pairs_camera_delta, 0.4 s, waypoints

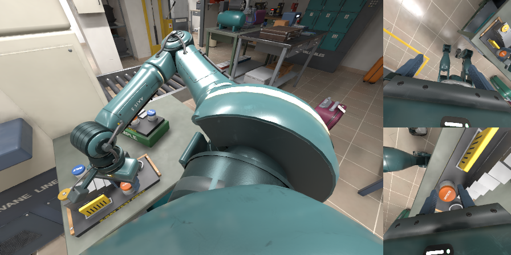R -196 174 426, 0 72 69, -99 -10 10, 49. L -325 212 30, 0 73 69, 42 -62 66, 110. Base. Head -65 43. Camera 471, 0 -73 -69

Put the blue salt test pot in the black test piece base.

R: position x=-42 y=-40 z=-22 rotation rx=+0.0 ry=+4.9 rz=+4.6 grip=+6 | L: position x=+0 y=+0 z=+0 | base forward=+0 left=+0 turn_left=+0.0
